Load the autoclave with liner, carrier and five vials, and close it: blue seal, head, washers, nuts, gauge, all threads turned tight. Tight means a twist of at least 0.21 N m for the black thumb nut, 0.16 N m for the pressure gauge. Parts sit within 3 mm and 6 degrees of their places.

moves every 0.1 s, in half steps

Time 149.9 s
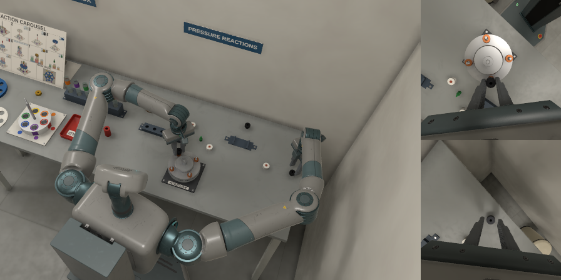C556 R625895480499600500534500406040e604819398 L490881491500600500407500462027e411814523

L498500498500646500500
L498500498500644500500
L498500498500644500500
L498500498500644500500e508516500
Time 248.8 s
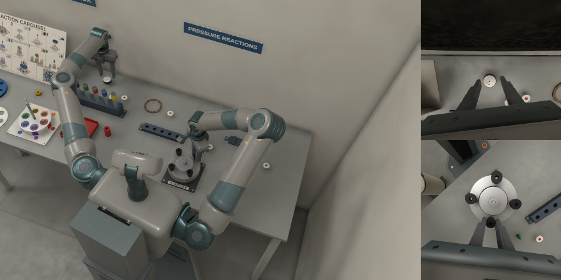C556 R511881484500600500470500595027e564761442 L392893614500600500598500482057e368822532

R499500496500652500500
R499500496500626500500
R499500496500580500500
hold
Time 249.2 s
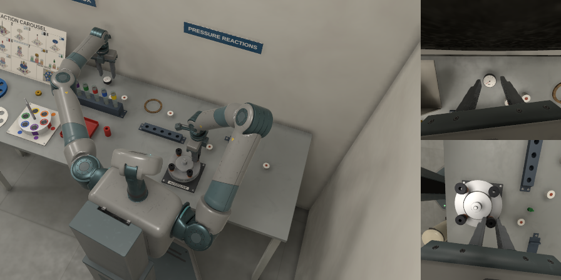C556 R511881484500600500538500592027e552752441 L392893614500600500598500482057e368822532

hold
hold
hold
R499500496500450500510
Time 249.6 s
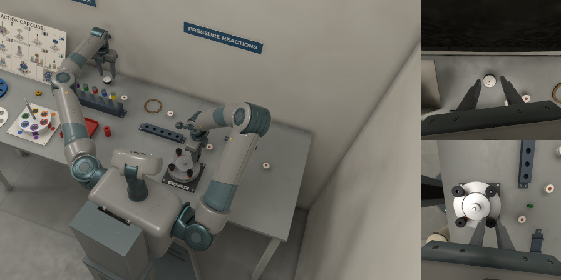C556 R511881484500600500547500588027e551752440 L393893614500600500598500482057e368822532

R499500496500400500500
R501498496500362500500
R503498497500350500500
R502498498500348502500
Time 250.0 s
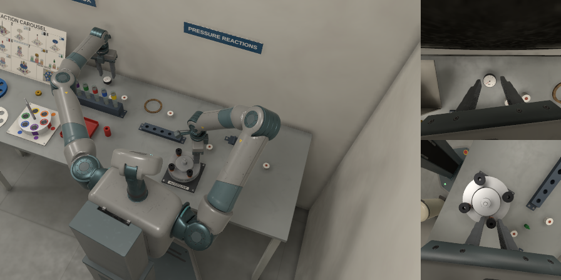C556 R511881484500600500483500599037e562759442 L392893614500600500598500482057e368822532

R500498498500348500500
R500498500502348500500e557564516
R502498500502348500500
R502500498500346502500e544560513
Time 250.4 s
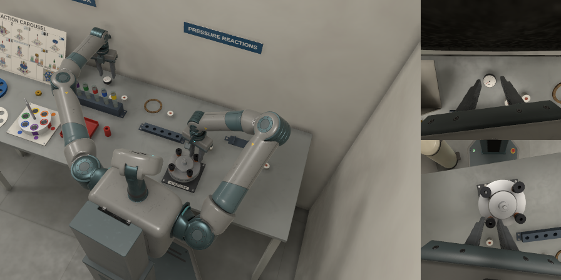C556 R511881484500600500413500549037e572770445 L392893614500600500598500482057e368822532

R502500498500346500500
R502500498500348500500
R500498498502348500500e530556516
R499498496500348500500
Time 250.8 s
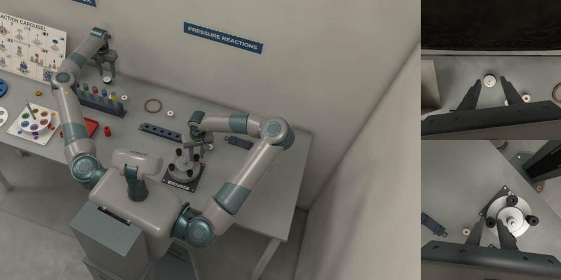C556 R511881484500600499407500464037e579779447 L392893614500600500598500482057e368822532

R502498498500346500500e529548510
R502500498500348500500
R502500498500348500500
R500500498500348500500e519546510
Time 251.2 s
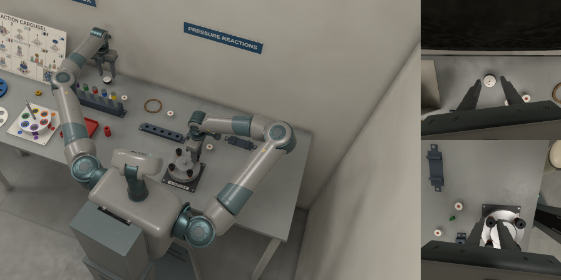C556 R511881484501600500469500405037e583787448 L392893614500600500598500482057e368822532

R502498498500348500500
R502498498500350500500e516538507
R502498498500352500500
R500500498500352500500
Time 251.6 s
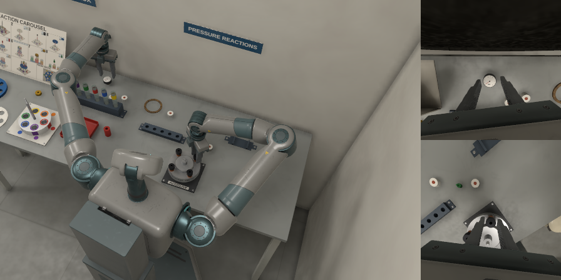C556 R511881484500600500553500415037e586794449 L392893614500600500598500482057e368822532

R500500498500354500500e512538508
R500500498500354500500
R502498498502354500500e508534507
R501498496502354500500
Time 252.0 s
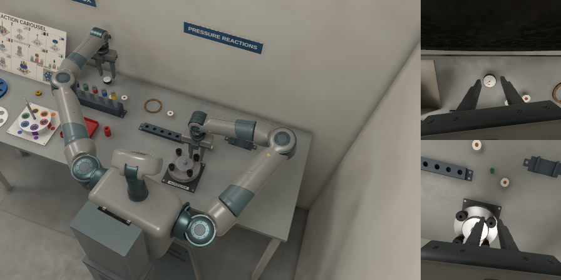C556 R511881484500600500599500484037e587800450 L392893614500600500598500482057e368822532

R501498496502354500500e506534507
R501500496500354500500
R500500498500354500500e502530508
R500498498500406500500
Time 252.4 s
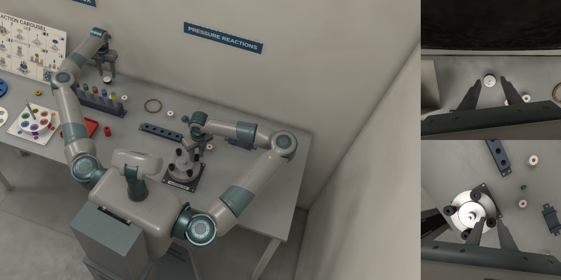C556 R511881484500600500583500555037e589806451 L392893614500600500598500482057e368822532

R500498498500496500500
R502498498500578500473
R502498498500626500500e493474497
R501500496500642500500
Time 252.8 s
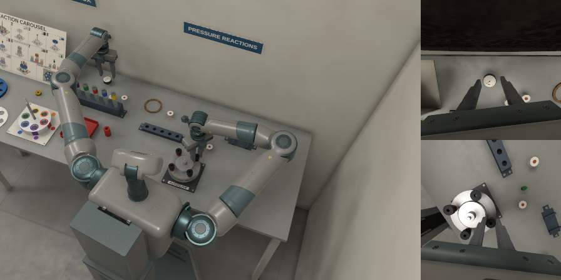C556 R511881484500600500582500557027e589804451 L392893614500600500598500482057e368822532

R501500496500646500500
R501500496500646500500e491470496
R499500496500646500500
R499500496498646500500e485464497
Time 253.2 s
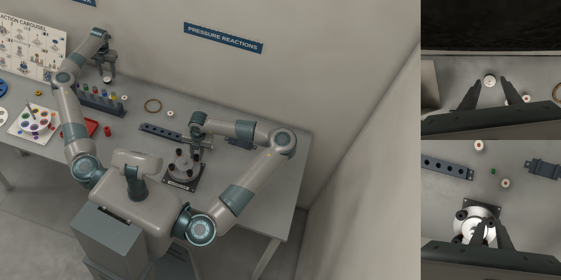C556 R511881484500600500594500467027e587799450 L392893614500600500598500482057e368822532

R499500496498646500500
R499500496500646502500
R499500496500648502500e487466495
R499500496500650502500
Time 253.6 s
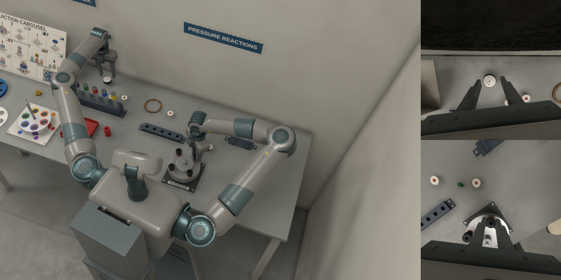C556 R511881484501600500547500412027e585793449 L392893614500600500598500482057e368822532

R499500496500652502500
R499500496500652500500e483464496
R499500496500652500500
R499500496500654500500e476454493
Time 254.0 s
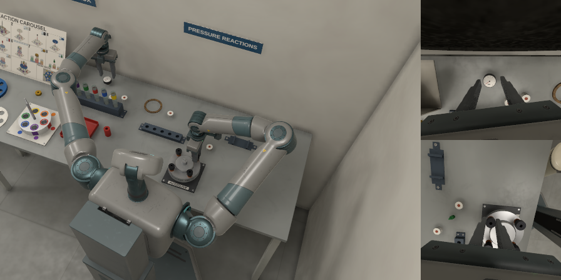C556 R511881484501600500462500407027e582786448 L392893614500600500598500482057e368822532

R499500496500654502500
R499500496500654502500e472452492
R499500496500652502500
R499500496498652500500e464450494
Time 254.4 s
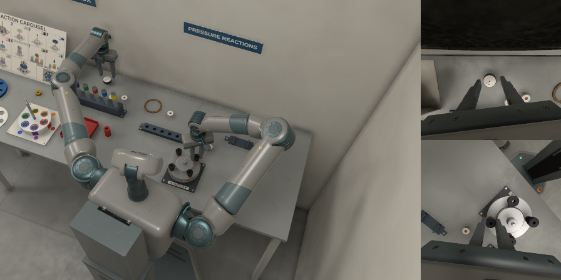C556 R511881484500600500402500482027e578777446 L392893614500600500598500482057e368822532

R499500496498652500500
R499500496498654500500
R499500496500654500500
R499500496500654500500e445444492
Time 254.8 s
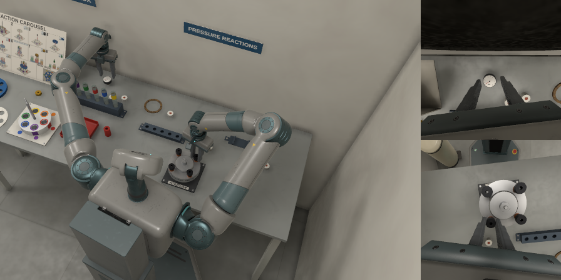C556 R511881484500600500424500565027e571769444 L392893614500600500598500482057e368822532

R499500496500652500500
R499500496500652500500
R499500496500652500500
R499500496498646500500
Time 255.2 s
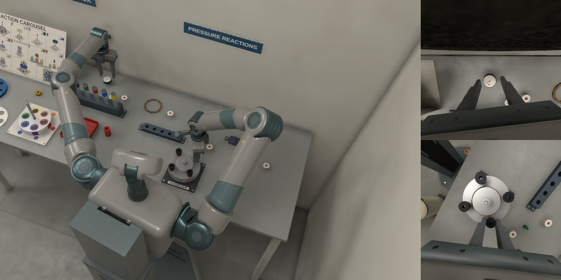C556 R511881484500600500502500600027e561758442 L392893614500600500598500482057e368822532

R499500496498604500500
R501500496498556500500
hold
hold
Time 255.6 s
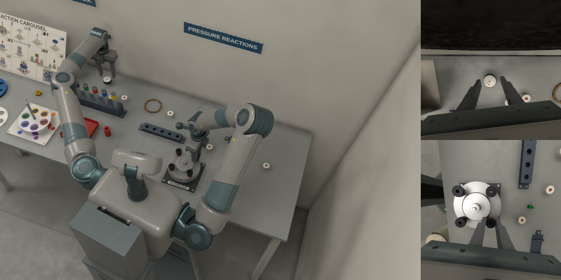C556 R511881484500600500546500589027e554753441 L392893614500600500598500482057e368822532

hold
R499500496500450500510
R499498496500400500509
R501498496500360500500
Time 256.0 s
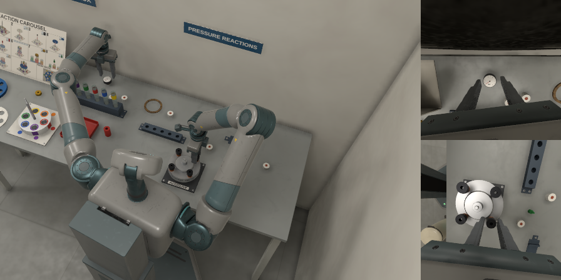C556 R510881484500600500525500597036e557756442 L392893614500600500598500482057e368822532

R502498498502350500500
R502500500502346500500e565564518
R500498498502346500500
R500498498500346500500
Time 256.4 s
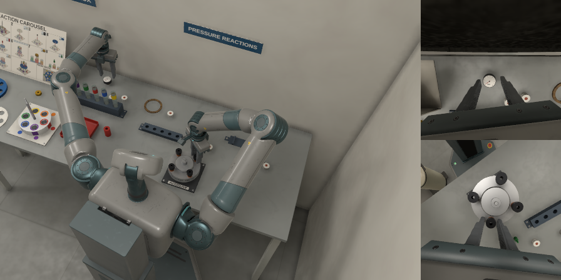C556 R511881484500600500441500581036e569766444 L393893614500600500598500482057e368822532

R502498498500346500500
R502500498500346500500e542560515
R502500498502344500500
R502498498502346500500
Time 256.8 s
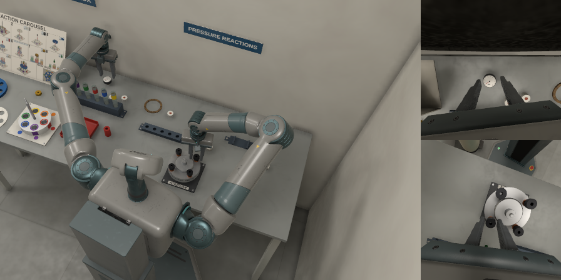C556 R511881484500600499400500505036e577776446 L393893614500600500598500482057e368822532

R502498498502346500500e531554512
R502498498500346500500
R502500498500346500500e523548511
R500500498500348500500
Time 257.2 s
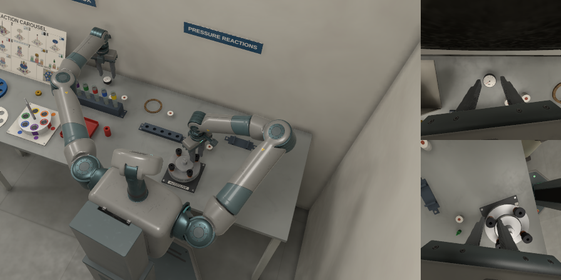C556 R511881484500600500434500425036e582785448 L392893614500600500598500482057e368822532

R500500498500350500500
R500498498500350500500e518542508
R502498498500352500500
R502498498500352500500
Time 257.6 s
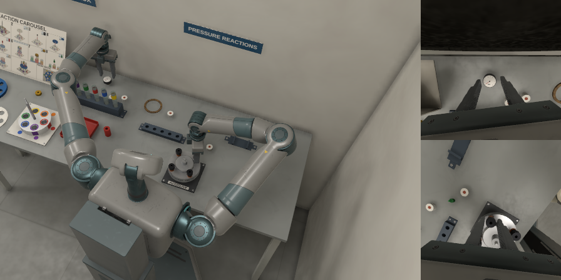C556 R511881484500600500515500401036e585791449 L392893614500600500598500482057e368822532

R501500496500352500500e512538508
R502500498500352500500
R500498498502354500500
R500498498502354500500e508538508
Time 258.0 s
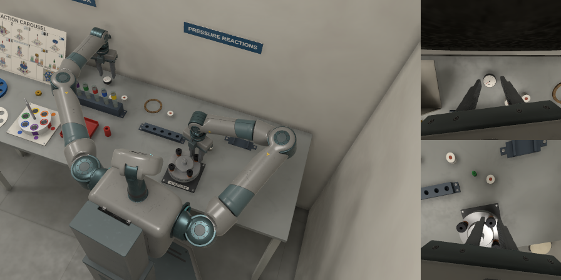C556 R511881484500600500578500438036e587798450 L392893614500600500598500482057e368822532

R500498498502352500500
R502498498500352500500e506532507
R501500496500352500500
R502498498500396500500
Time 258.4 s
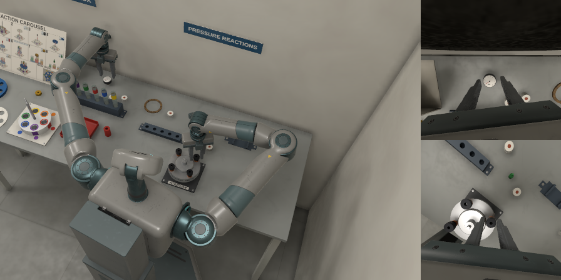C556 R511881484500600500596500529036e588803451 L392893614500600500598500482057e368822532

R502500498500486500500
R502498498500572500474e492482500
R500498498500624500500
R500498498500642500500
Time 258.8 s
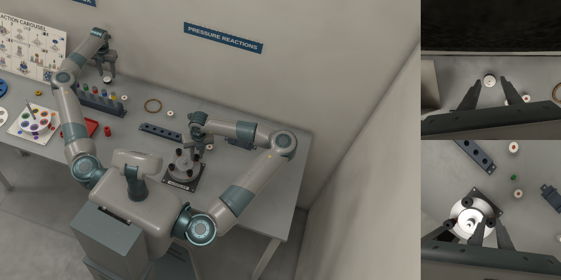C556 R511881484500600500597500525027e588802451 L392893614500600500598500482057e368822532

R500498498500646500500e487470499
R499498496500648500500
R499498496500648500500e487464497
R499498496500648500500
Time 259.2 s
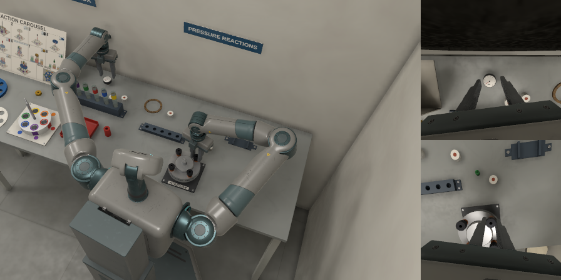C556 R511882484500600500576500435027e587797450 L392893614500600500598500482057e368822532

R499498496498648500500e485466497
R499498496498648500500
R499498496498648500500e483462496
R499498496498648500500
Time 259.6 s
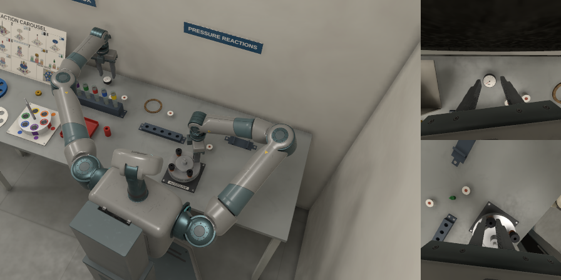C556 R511882484501600500501500400027e584791449 L392893614500600500598500482057e368822532

R499498496498650500500e480460494
R499498496500652500500
R499498496500654502500e478456493
R499498496500654502500
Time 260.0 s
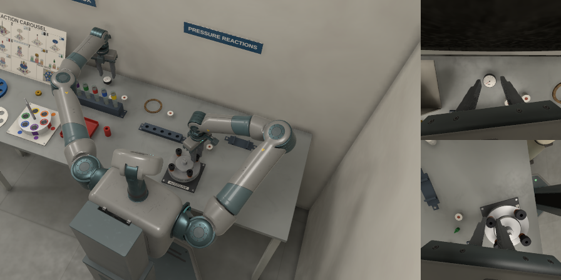C556 R511882484501600500424500435027e581783448 L392893614500600500598500482057e368822532

R499498496500654502500e474454492
R499498496498654500500
R499498496498656500500
R499498496498656502500e461448490
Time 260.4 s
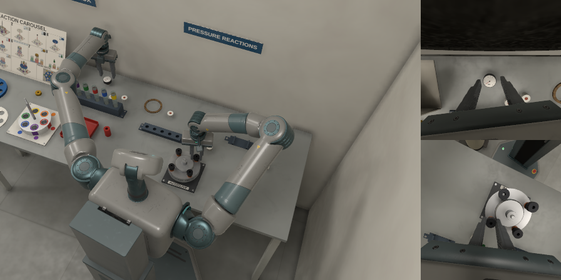C556 R511882484500600500402500519027e576775446 L392893614500600500598500482057e368822532

R499498496500656500500
R499498496500654500500
R499498496500654500500
R499498496500654500500
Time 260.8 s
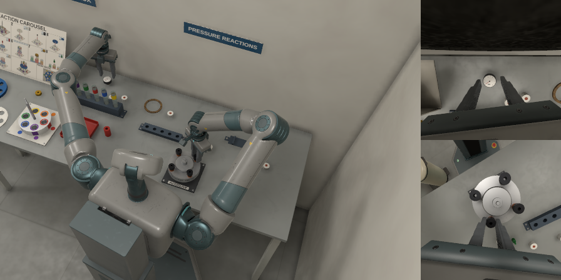C556 R511882484500600500454500589027e568765444 L392893614500600500598500482057e368822532

R499498496500656500500
R499498496500652500500
R499498496500616500500
R499498496500566500500
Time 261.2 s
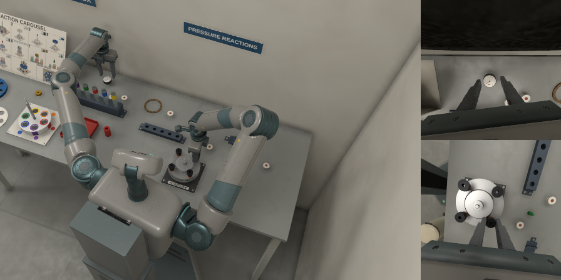C556 R511882484500600501536500593027e557756442 L392893614500600500598500482057e368822532

hold
hold
hold
hold
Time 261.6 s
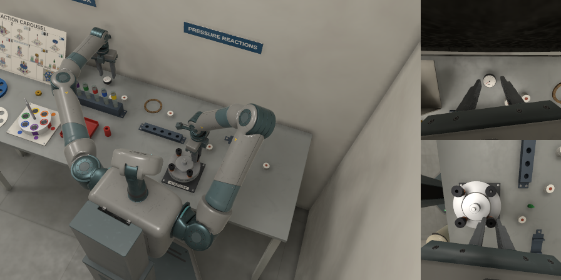C556 R511882484500600501547500588027e555755441 L393893614500600500598500482057e368822532

R499498496500450500510
R499494496500400500509
R499488496500360500500
R502482498500348500500e572560511
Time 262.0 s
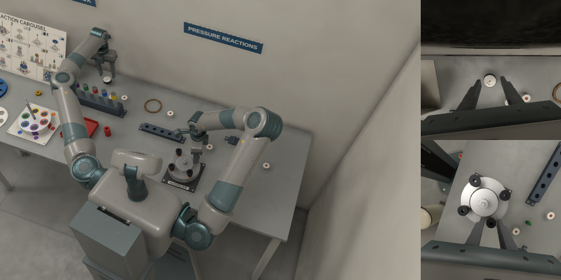C556 R510881484500600500494500600036e562759442 L392893614500600500598500482057e368822532

R502478498500346500500e565558508
R502476498502346500500e559556507
R502482498502346500500e554558511
R502490498502344500477e548560514
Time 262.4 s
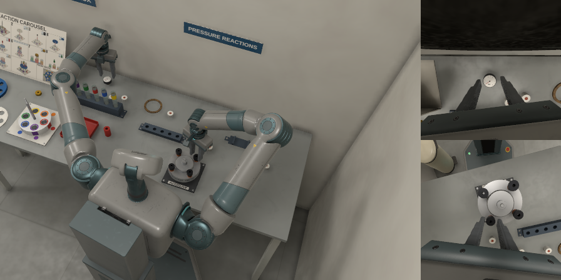C556 R511877484500600500418500557036e573768443 L392893614500600500598500482057e368822532

R502498498500344500500e543562517
R502500498500346500500
R502498498500346500500
R502498498500346500500e530556514
